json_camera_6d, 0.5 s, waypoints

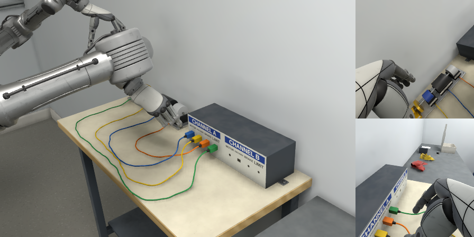R -12 6 1205, 50 62 61, 52 35 -78, 27, tips 14 21 134, 16 81 136, 7 47 80, -11 44 71. L -256 -275 1416, 8 89 46, -93 23 -29, 104, tips 9 10 133, 25 -112 135, 7 -113 135, -11 -113 131. Camera 703, -8 -88 -46
{"right": {"position": [-0.012, 0.006, 1.205], "rotation": [0.694, -0.706, 0.144, 0.519, 0.351, -0.779], "gripper": 0.027, "thumb": [0.014, 0.021, 0.134], "index": [0.016, 0.081, 0.136], "middle": [0.007, 0.047, 0.080], "ring": [-0.011, 0.044, 0.071]}, "left": {"position": [-0.256, -0.275, 1.416], "rotation": [0.366, 0.400, -0.840, -0.927, 0.234, -0.293], "gripper": 0.104, "thumb": [0.009, 0.010, 0.133], "index": [0.025, -0.112, 0.135], "middle": [0.007, -0.113, 0.135], "ring": [-0.011, -0.113, 0.131]}}

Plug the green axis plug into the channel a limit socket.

{"right": {"position": [-0.029, -0.002, 1.209], "rotation": [0.693, -0.704, 0.151, 0.525, 0.350, -0.776], "gripper": 0.027, "thumb": [0.014, 0.021, 0.134], "index": [0.016, 0.081, 0.136], "middle": [0.007, 0.047, 0.080], "ring": [-0.011, 0.044, 0.071]}, "left": {"position": [-0.256, -0.275, 1.415], "rotation": [0.367, 0.401, -0.840, -0.927, 0.234, -0.293], "gripper": 0.104, "thumb": [0.009, 0.010, 0.133], "index": [0.025, -0.112, 0.135], "middle": [0.007, -0.113, 0.135], "ring": [-0.011, -0.113, 0.131]}}
